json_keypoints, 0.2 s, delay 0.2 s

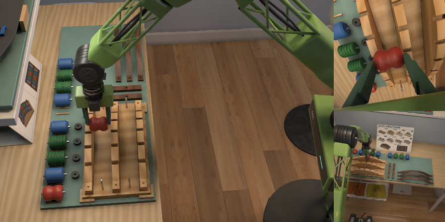R 898 87 937, 0 0 -100, -98 -17 0, 57. Base. Camera 605 1011 2001, 5 -68 -73, -100 -9 1
{"arm": {"points": [898.1, 87.6, 1057.5, 936.2, 93.9, 937.6, 860.6, 80.5, 937.4]}, "base": [0.0, 0.0, 0.000]}

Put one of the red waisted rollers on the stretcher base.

{"arm": {"points": [893.4, 90.9, 1036.6, 926.2, 96.6, 916.5, 860.3, 85.0, 916.6]}, "base": [0.1, 0.1, 0.000]}
